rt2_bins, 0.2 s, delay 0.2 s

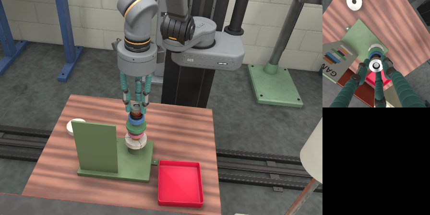R 527 -194 944, 0 1 -100, -100 2 0, 36. Base. Camera 1136 -118 1499, -74 0 -67, -7 99 8

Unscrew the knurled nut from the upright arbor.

0 128 128 130 128 128 143 203 128 128 128
